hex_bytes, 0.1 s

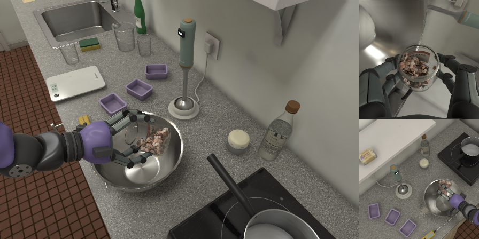R -75 439 340, 80 37 48, 10 -86 49, 58, tips 19 -37 146, 18 37 146, -18 40 146, -18 -41 146. Camera 1432, 1 75 67, 100 -2 0

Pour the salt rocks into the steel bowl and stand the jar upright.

7F08217FC7EC7E16BFA8C800800800800800800800800800800800800
